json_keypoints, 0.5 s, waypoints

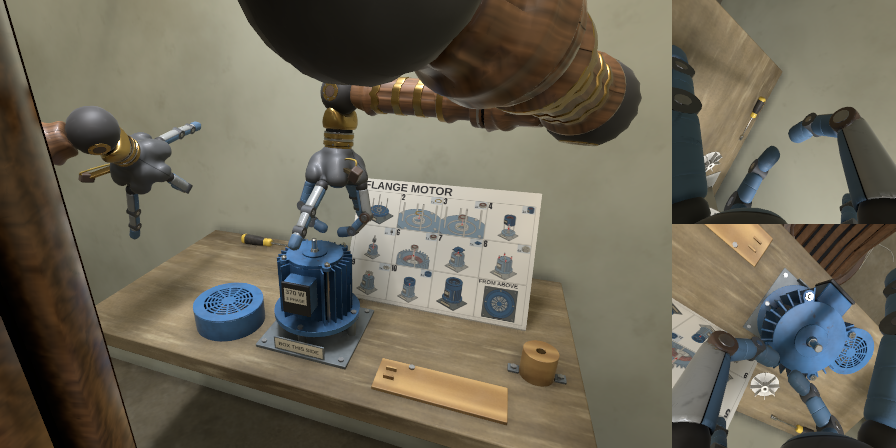R 582 -8 215, -15 4 -99, 10 99 2, 24, tips 0 -22 163, 145 0 158, 0 22 163, -145 0 158. L 581 409 289, 78 26 -57, -6 94 34, 24, tips 0 22 163, 144 0 160, 0 -22 163, -146 0 157. Base. Camera -138 -316 569, 85 35 -39, 37 -93 -2
{"right": {"points": [599.9, -12.4, 333.4, 580.1, -29.7, 214.2, 584.5, 14.0, 215.3], "thumb": [0.0, -21.9, 162.6], "index": [145.5, 0.0, 157.5], "middle": [-0.1, 21.7, 162.5], "ring": [-145.4, 0.0, 157.8]}, "left": {"points": [488.1, 377.9, 358.1, 579.8, 430.2, 297.0, 582.6, 388.7, 281.7], "thumb": [0.0, 21.8, 163.0], "index": [143.5, 0.0, 159.8], "middle": [-0.2, -22.1, 162.8], "ring": [-146.0, -0.1, 157.4]}, "base": [0.0, 0.0, 0.000]}

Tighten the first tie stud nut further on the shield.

{"right": {"points": [602.8, -49.4, 318.1, 571.6, -53.4, 200.2, 594.5, -15.9, 201.1], "thumb": [0.0, -21.4, 162.6], "index": [145.0, 0.0, 157.8], "middle": [0.5, 21.6, 162.8], "ring": [-145.2, 0.0, 158.0]}, "left": {"points": [488.1, 377.7, 358.3, 579.8, 430.3, 297.2, 582.7, 388.6, 281.8], "thumb": [0.0, 21.8, 163.1], "index": [146.4, 0.0, 157.0], "middle": [-0.6, -22.4, 162.8], "ring": [-146.1, -0.1, 157.4]}, "base": [0.0, 0.1, 0.000]}
